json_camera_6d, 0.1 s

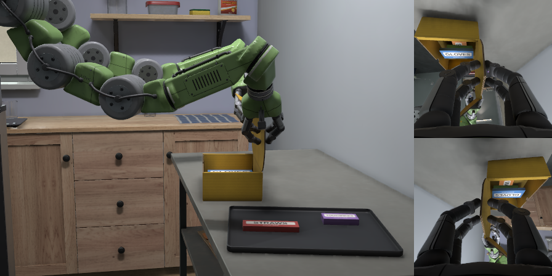R 143 -10 1304, 14 64 76, -99 7 12, 10, tips 19 -10 147, 18 16 146, -18 16 146, -18 -12 147. L 141 -62 1583, 16 86 -49, 99 -12 11, 3, tips 18 7 147, 18 -12 147, -18 -12 147, -18 12 147. Base. Camera 402, 0 -98 -18
{"right": {"position": [0.143, -0.010, 1.304], "rotation": [-0.020, 0.767, -0.642, -0.990, 0.075, 0.119], "gripper": 0.010, "thumb": [0.019, -0.010, 0.147], "index": [0.018, 0.016, 0.146], "middle": [-0.018, 0.016, 0.146], "ring": [-0.018, -0.012, 0.147]}, "left": {"position": [0.141, -0.062, 1.583], "rotation": [-0.040, 0.501, 0.865, 0.987, -0.117, 0.113], "gripper": 0.003, "thumb": [0.018, 0.007, 0.147], "index": [0.018, -0.012, 0.147], "middle": [-0.018, -0.012, 0.147], "ring": [-0.018, 0.012, 0.147]}, "base": [0.000, 0.000, 0.000]}

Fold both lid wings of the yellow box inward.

{"right": {"position": [0.136, -0.010, 1.305], "rotation": [-0.132, 0.764, -0.632, -0.967, 0.041, 0.252], "gripper": 0.002, "thumb": [0.019, -0.005, 0.147], "index": [0.018, 0.012, 0.146], "middle": [-0.018, 0.012, 0.146], "ring": [-0.018, -0.007, 0.147]}, "left": {"position": [0.134, -0.062, 1.582], "rotation": [-0.152, 0.502, 0.851, 0.960, -0.132, 0.249], "gripper": 0.000, "thumb": [0.018, 0.006, 0.147], "index": [0.018, -0.006, 0.147], "middle": [-0.018, -0.006, 0.147], "ring": [-0.018, 0.006, 0.147]}, "base": [0.000, 0.000, 0.000]}
